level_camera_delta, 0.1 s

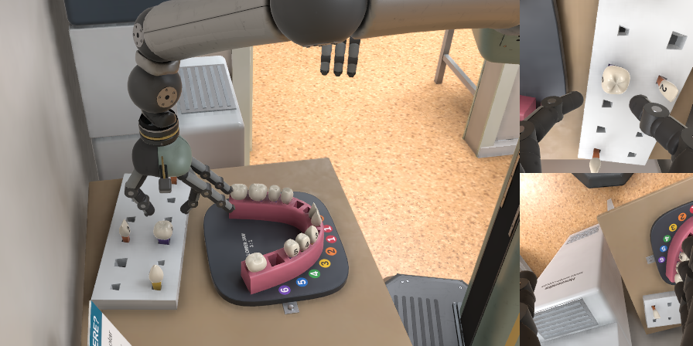R 153 519 1007, 0 100 0, -12 0 -99, 126, tips 0 -75 145, 23 74 147, 0 74 147, -23 74 147. L -144 689 757, 0 100 0, -99 0 -11, 42, tips 0 31 144, 23 -102 129, 0 -29 146, -23 -103 129. Camera 790, 1 63 78, 100 -2 0

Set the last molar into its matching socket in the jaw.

R500500500500500500500 L491504495500511501499t500500500i500500500m500499500r500500500
